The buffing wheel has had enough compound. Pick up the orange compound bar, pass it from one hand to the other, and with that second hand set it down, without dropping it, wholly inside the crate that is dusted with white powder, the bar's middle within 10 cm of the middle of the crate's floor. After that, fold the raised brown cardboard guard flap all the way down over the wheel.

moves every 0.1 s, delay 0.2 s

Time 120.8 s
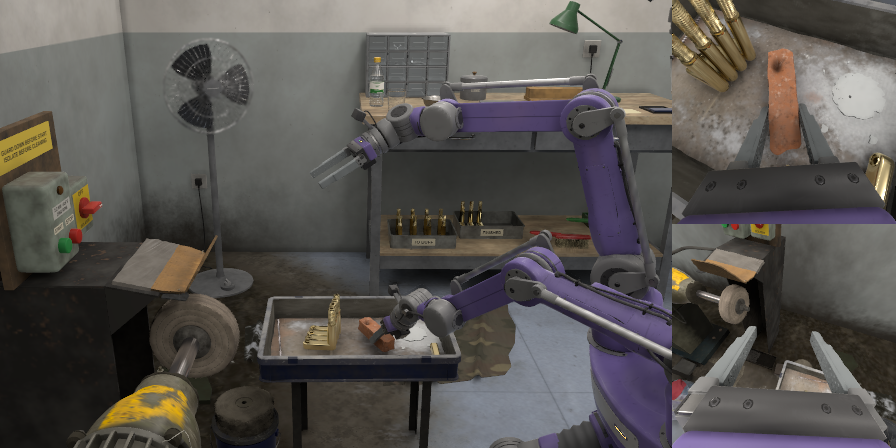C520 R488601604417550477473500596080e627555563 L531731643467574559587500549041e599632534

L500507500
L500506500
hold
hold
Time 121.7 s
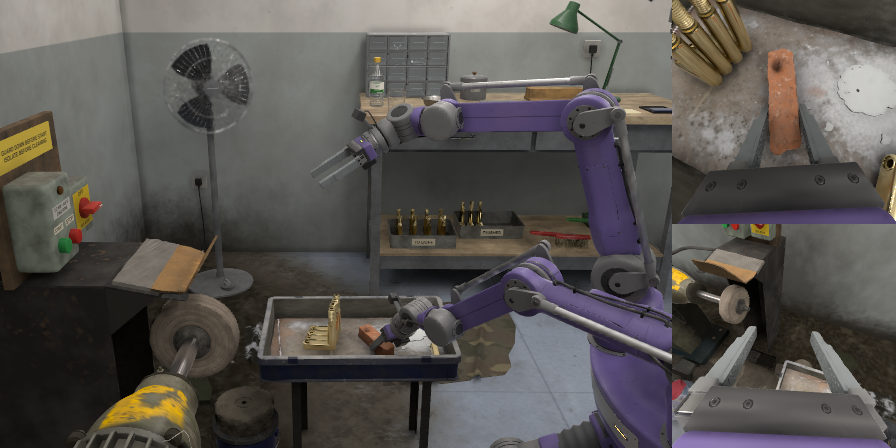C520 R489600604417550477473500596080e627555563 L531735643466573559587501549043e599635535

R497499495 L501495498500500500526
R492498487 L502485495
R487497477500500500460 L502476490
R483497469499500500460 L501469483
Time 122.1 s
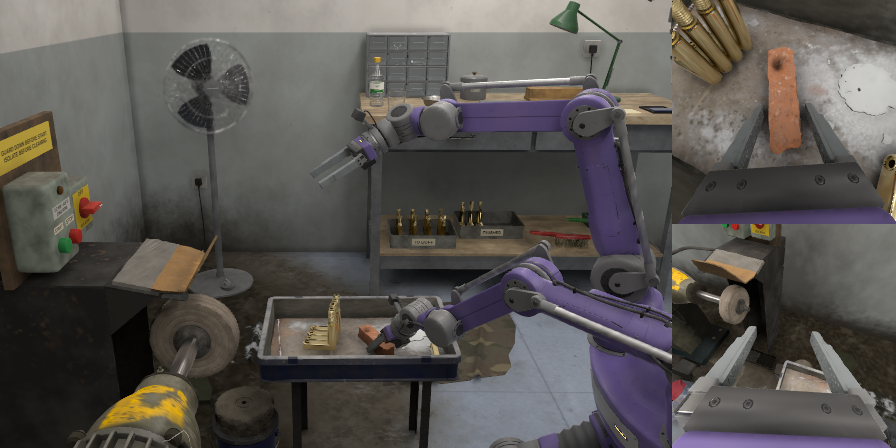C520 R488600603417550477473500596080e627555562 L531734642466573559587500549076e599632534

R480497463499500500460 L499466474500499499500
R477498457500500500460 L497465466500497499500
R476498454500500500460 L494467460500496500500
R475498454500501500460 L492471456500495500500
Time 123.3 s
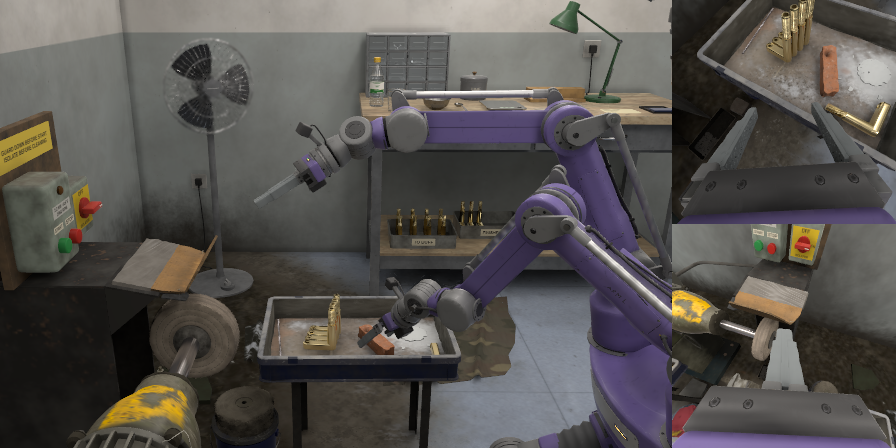C520 R457599548417550477474500597000e611562558 L524703596459573554580500561080e596588509

R469502465
R471502472
R475502480
R479503488
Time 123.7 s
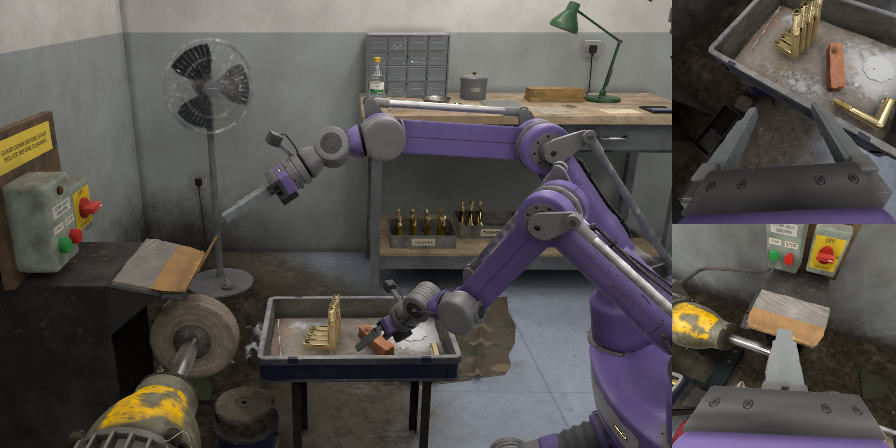C520 R444599531417551477474500597000e597573553 L523702592459573554579500561080e595587508

R486502495
R494501498
hold
hold
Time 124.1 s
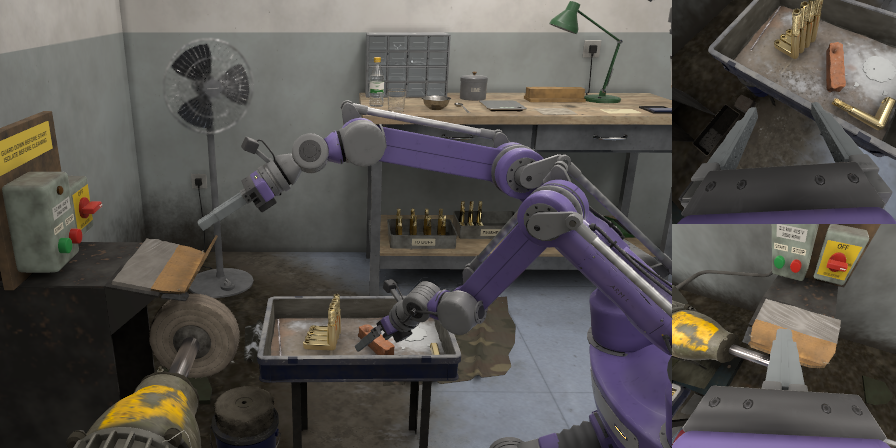C520 R436600527417551477474500597000e589581551 L523702593459573554579500561080e595587508

hold
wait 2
L500501500
hold
hold
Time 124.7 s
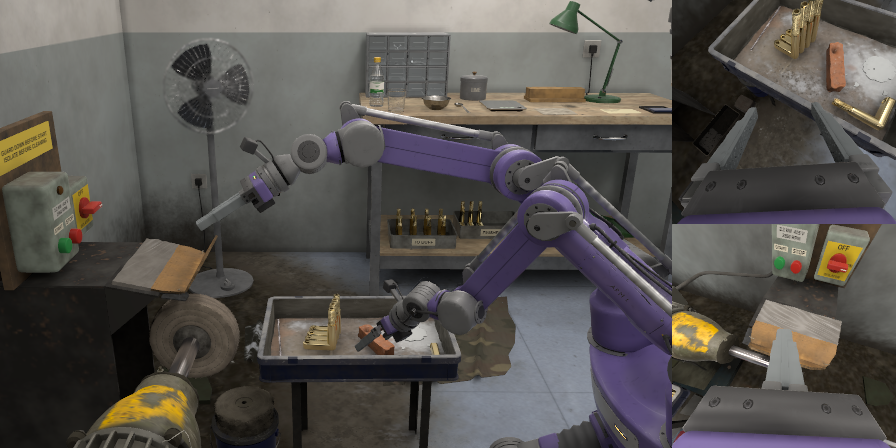C520 R436600527417550477474500597000e589581551 L523702593459573554579500561080e595587508

hold
R497509501
R494518502
R498523502
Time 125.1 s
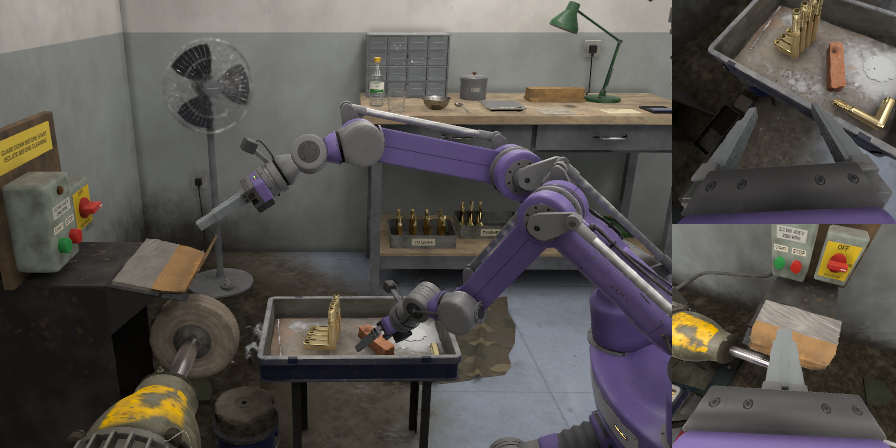C520 R436602527417550477474500597000e589581551 L523702593459573554579500561080e595587508

R506524501
R512524500
R514523500
R513524500
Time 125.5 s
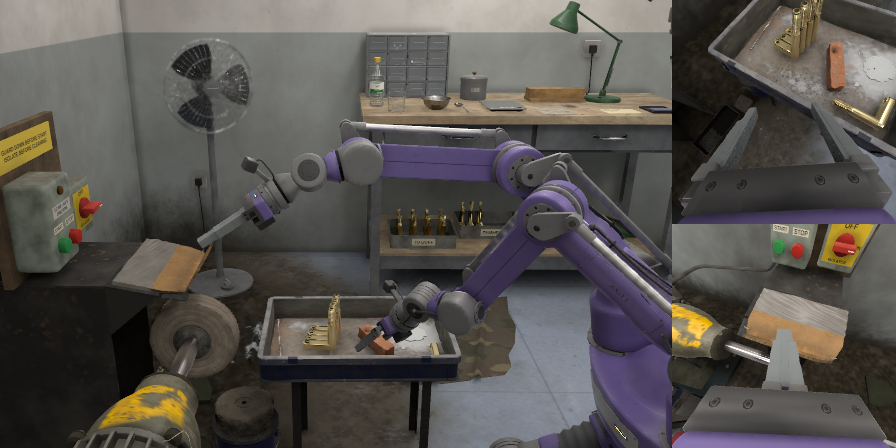C520 R437612527416550477474500597000e593577552 L523702593459573554579500561080e595587508

R512524500
R508521499
R505517499
R502513500
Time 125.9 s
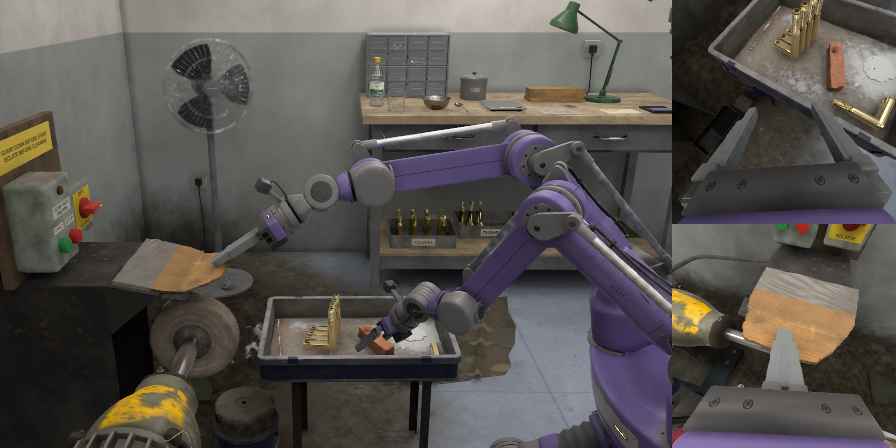C520 R442622527416550477474500597000e596573552 L523702593459573554579500561080e595587508

R501508500
R500504500
R499504500
hold
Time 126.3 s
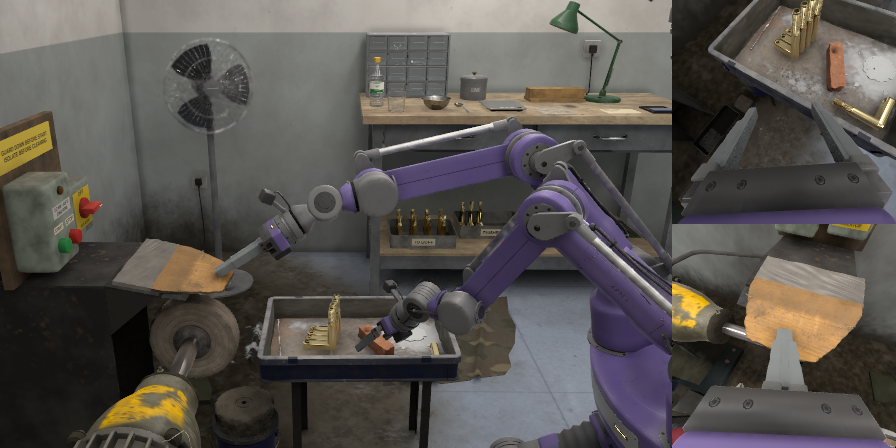C520 R443625527416549477474500597000e597573552 L523702593459573554579500561080e595587508

hold
R502496501
R506487502500499499540
R511477504500499500540
R516472505500500500540
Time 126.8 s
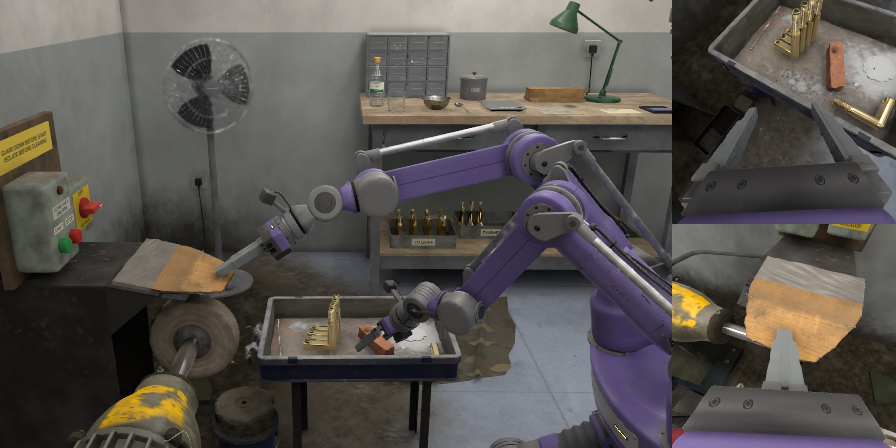C520 R444624527416550477474500596000e598572553 L522702593459573554579500561080e595587508

R521471506500500500540
R525472506500500500540
R525475507500500500540
R522480506500500500530
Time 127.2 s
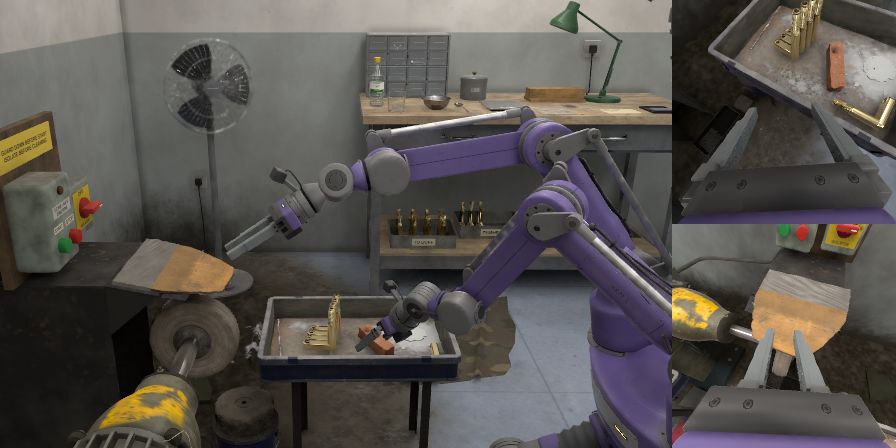C520 R451612530417550477473500596042e608564554 L523702593459573554579500561080e595587508

R518486505
R513491503
R507495502
hold
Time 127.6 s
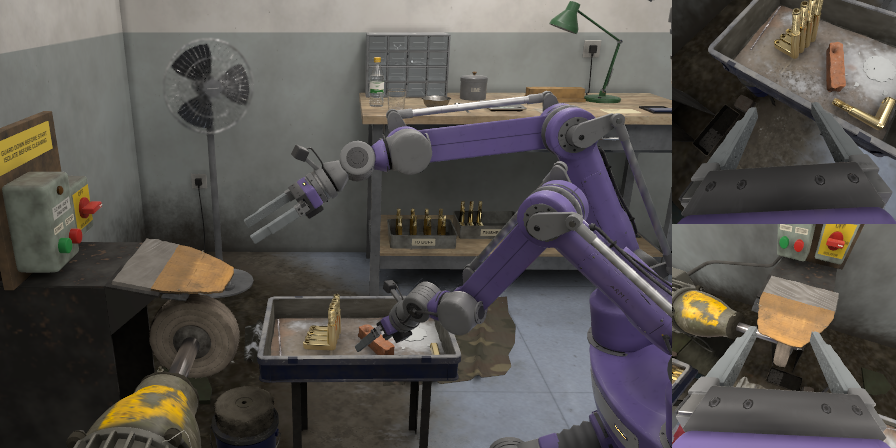C520 R461604532417550477473500596080e616560555 L523702593459573554579500561080e595587508

hold
hold
hold
hold
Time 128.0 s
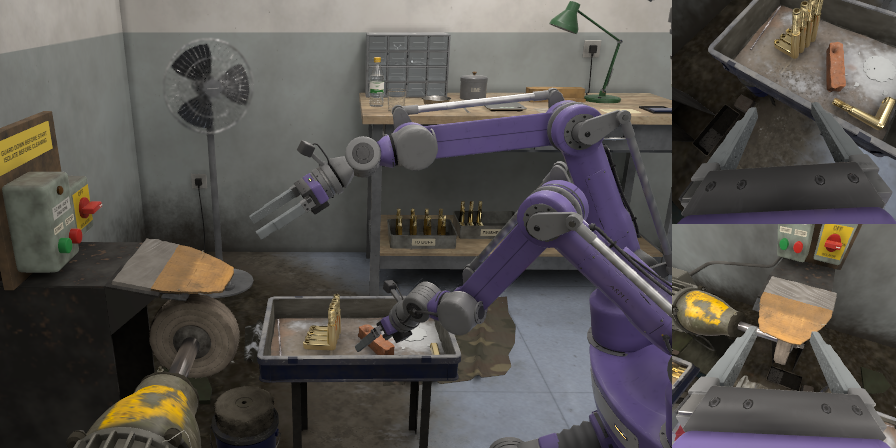C520 R462603533417550477473500596080e617559555 L523702593459573554579500561080e595587508

hold
hold
hold
hold
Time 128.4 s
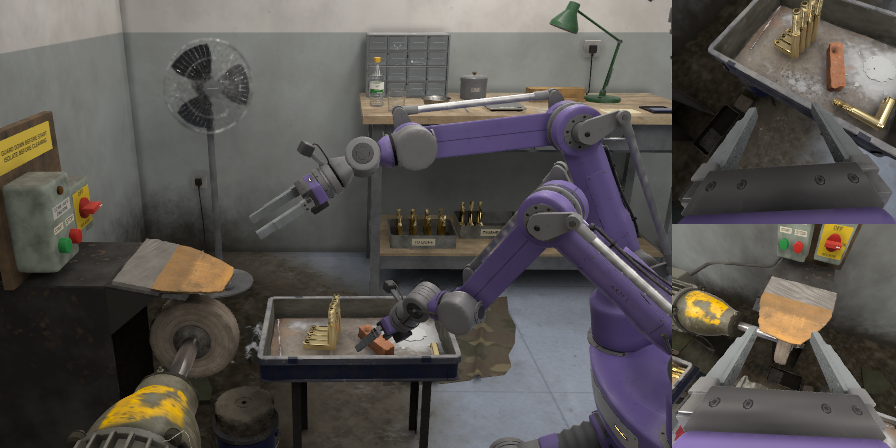C520 R462603533416550477473500596080e617559555 L523702593459573554579500561080e595587508

hold
hold
hold
hold
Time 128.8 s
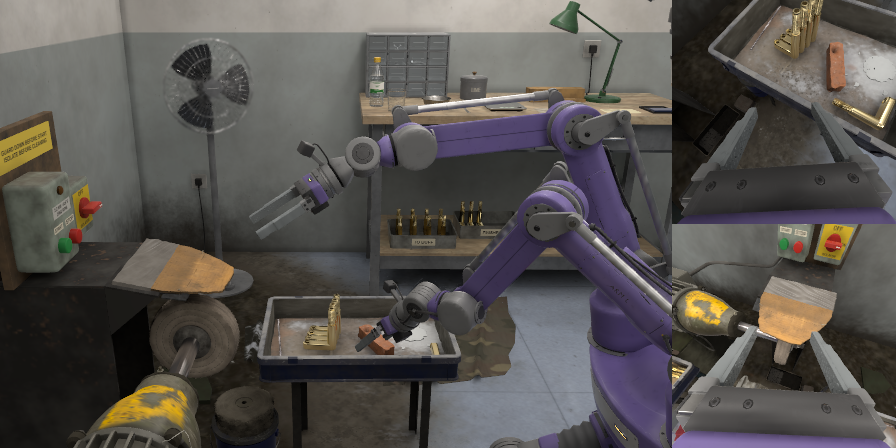C520 R462603533416550477473500596080e617559555 L523702593459573554579500561080e595587508

done
